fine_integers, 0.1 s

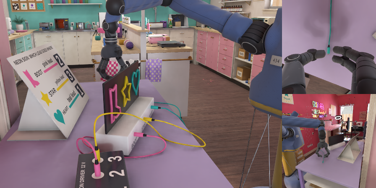R 726 -550 63, -2 0 -100, 99 12 -2, 19, tips 0 -21 159, 15 20 160, -15 20 160. Base. Camera 1203 697 391, -43 -85 -30, -89 46 -1
72576,-54980,6277,-20743,-23420,153,1857,0,-2105,15909,1517,1997,16005,-1517,2006,16048,0,0,0

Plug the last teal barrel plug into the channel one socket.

72270,-55670,3291,-20759,-23473,158,1899,0,-2102,15910,1517,2013,16016,-1517,2000,16055,3,-2,-3
